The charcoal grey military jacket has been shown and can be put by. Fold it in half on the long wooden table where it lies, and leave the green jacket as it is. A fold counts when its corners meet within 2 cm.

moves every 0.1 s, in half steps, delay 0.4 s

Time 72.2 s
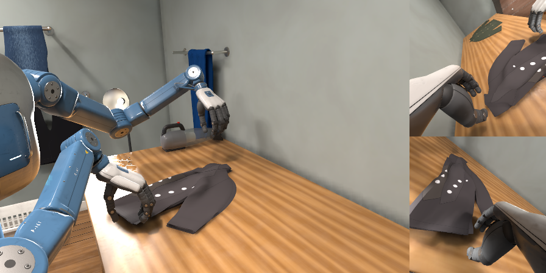C516 R431629472493600497594508533060t521526677i529607678m506607678r482608673l461611655e412588353 L501595596501600498441502581050t521469677i529397677m506398678r482397673l461395655e391584604

hold
R499500498
R500506500
R498512501
R498514501
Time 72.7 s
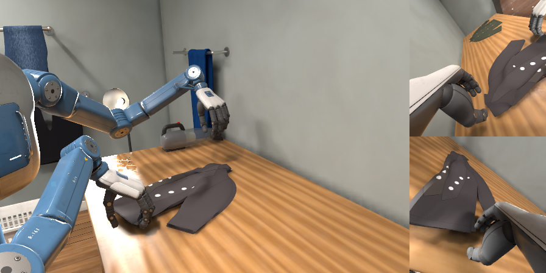C516 R430632472492600498594508533060t521526677i529607678m506607678r482608673l461611655e410590352 L502595596501600498441502581050t521469677i529397677m506398678r482397673l461395655e391584604

R498512501
R497506500
R496504498
hold
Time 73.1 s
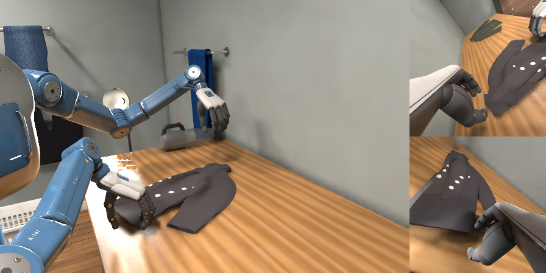C516 R431634472492600497594508533060t521526677i529607678m506607678r482608673l461611655e410591352 L502595596501600498441502581050t521469677i529397677m506398678r482397673l461395655e391584604

R496502498i501502500
R496500498
R493500498
R489500496
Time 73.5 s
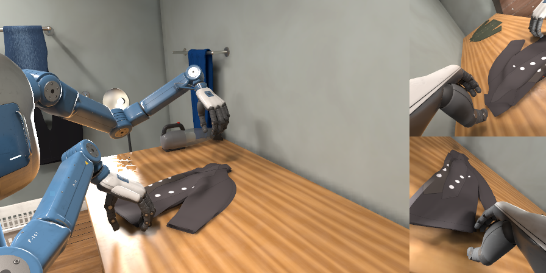C516 R431635473493600498594507533060t521526677i529606678m506607678r482608673l461611655e409591352 L501595596501600498441502581050t521469677i529397677m506398678r482397673l461395655e391584604

R486500496
R486500496
R489500496
hold
R496500498i500498500
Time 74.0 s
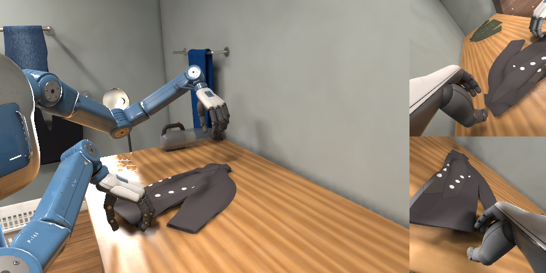C516 R430635472493600498594507533061t521526677i530608678m506607678r482608673l461611655e409592351 L502595596501600498441502581050t521469677i529397677m506398678r482397673l461395655e391584604

hold
hold
R496492498i500497500
R496480498
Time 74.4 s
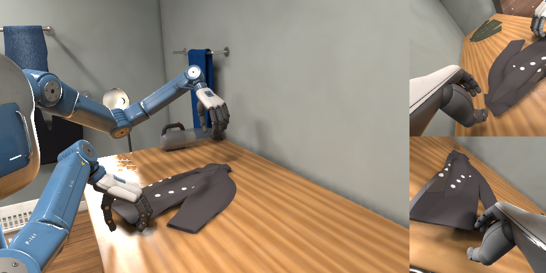C516 R428635472493600498594507533061t521526677i530609678m506607678r482608673l461611655e409592351 L502595596501600498441502581050t521469677i529397677m506398678r482397673l461395655e391584604

R497464500
R499448498i500501500
R499428498e526468514
R499414498e531460521
R497406500e532458525
R497408500e532456525
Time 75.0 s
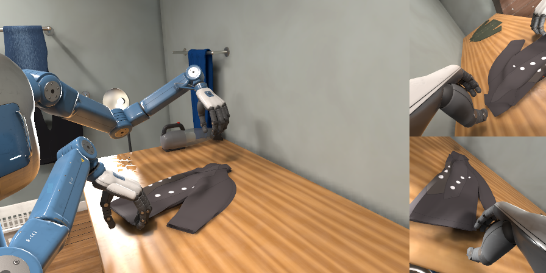C516 R428632472493600498594508533060t521526677i530606678m506607678r482608673l461611655e410591352 L502595596501600498441502581050t521469677i529397677m506398678r482397673l461395655e391584604

R497420500e536440517
R499436498e538428507
R499456498e530436503
R499474498e520454501
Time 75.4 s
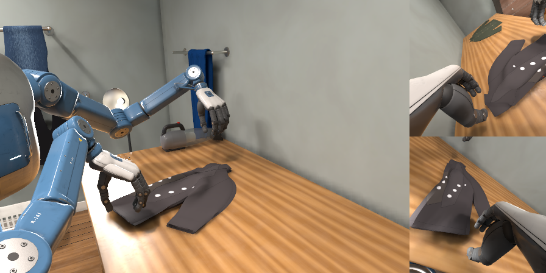C516 R428615472493600498594507533060t521526677i530607678m506607678r482608673l461611655e415584354 L502595596501600498441502581050t521469677i529397677m506398678r482397673l461395655e391584604

R497488500e510474502
hold
hold
R499498498
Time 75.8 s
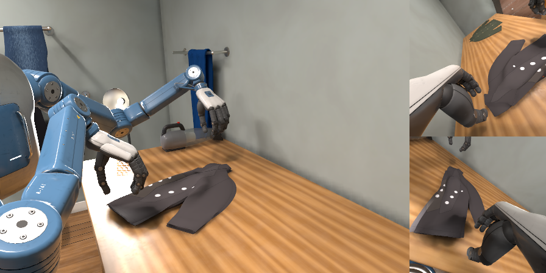C516 R428602472493600498594508533060t521526677i530607678m506607678r482608673l461611655e422571356 L502595596501600498441502581050t521469677i529397677m506398678r482397673l461395655e392584604

hold
hold
hold
hold
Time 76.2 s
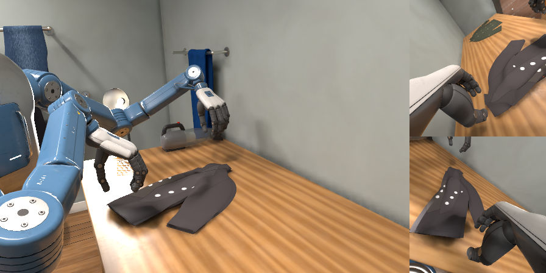C516 R428601472493600497594508533060t521526677i530607678m506607678r482608673l461611655e423568356 L502595596501600498441502581050t521469677i529397677m506398678r482397673l461395655e391584604

hold
hold
hold
hold
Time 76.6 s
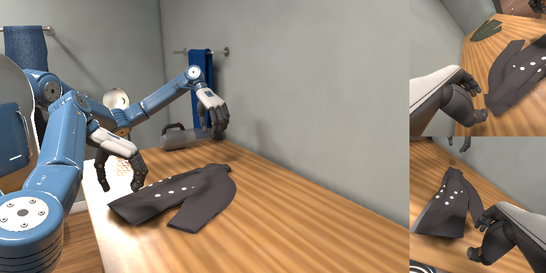C516 R428601472492600497594508533060t521526677i530607678m506607678r482608673l461611655e423568356 L502595596501600498441502581050t521469677i529397677m506398678r482397673l461395655e391584604

hold
hold
hold
hold
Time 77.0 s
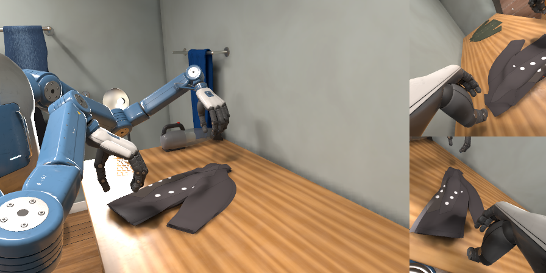C516 R428601472492600497594508533060t521526677i530607678m506607678r482608673l461611655e423568356 L502595596501600498441502581050t521469677i529397677m506398678r482397673l461395655e391584604

done
